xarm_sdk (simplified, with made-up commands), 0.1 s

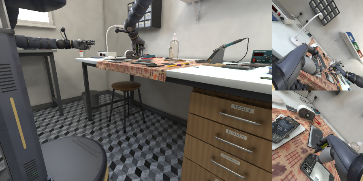R 588 -108 817, 18 6 -98, 96 21 19, 23, tips 15 28 125, 24 65 126, 6 66 125, -10 40 66, -21 39 60. L 470 230 905, 29 -96 0, -96 -29 0, 35, tips 15 -22 124, 24 -72 125, 6 -72 125, -10 -40 66, -22 -39 59. Base. Camera -222 -693 856, 77 56 -29, 59 -81 0
right.set_servo_cartesian([588.1, -107.8, 816.8, 168.9, -1.0, 102.5])
right.set_gripper_position(202)
right.move_thumb(15.2, 27.9, 124.6)
right.move_index(23.8, 65.5, 125.7)
right.move_middle(6.3, 65.9, 125.1)
right.move_ring(-9.7, 40.3, 66.0)
right.move_little(-21.4, 38.9, 59.5)
left.set_servo_cartesian([469.6, 230.2, 905.2, -66.3, -89.7, 173.4])
left.set_gripper_position(309)
left.move_thumb(15.4, -22.1, 124.1)
left.move_index(23.6, -72.0, 125.2)
left.move_middle(6.0, -71.9, 125.3)
left.move_ring(-9.7, -39.9, 65.7)
left.move_little(-21.6, -38.5, 59.3)
base.move(0.0, 0.0, 0.0)

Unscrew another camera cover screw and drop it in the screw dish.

right.set_servo_cartesian([586.7, -107.7, 805.6, 169.5, -0.7, 81.7])
right.set_gripper_position(201)
right.move_thumb(15.3, 28.0, 124.6)
right.move_index(23.8, 65.9, 125.7)
right.move_middle(5.9, 66.3, 125.3)
right.move_ring(-9.8, 40.2, 65.8)
right.move_little(-21.3, 38.9, 59.8)
left.set_servo_cartesian([471.2, 230.4, 904.3, -65.8, -89.8, 172.9])
left.set_gripper_position(306)
left.move_thumb(15.6, -22.1, 124.4)
left.move_index(23.6, -71.5, 125.2)
left.move_middle(6.0, -72.0, 125.3)
left.move_ring(-9.8, -39.9, 65.7)
left.move_little(-21.4, -39.0, 58.7)
